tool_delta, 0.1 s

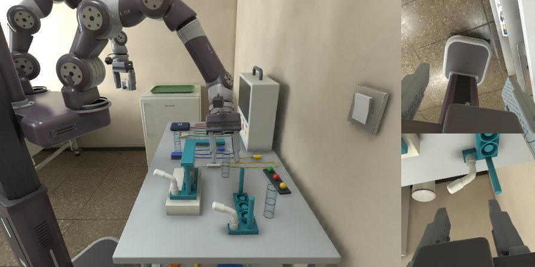R 63 300 520, 3 80 -60, 100 -3 2, 50. L -376 214 1096, 0 100 0, 86 0 -52, 94. Base. Camera 482, -1 40 92, 100 1 0

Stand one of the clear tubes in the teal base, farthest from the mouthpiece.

R523479445501511498500 L500500500500500500500 B500500500
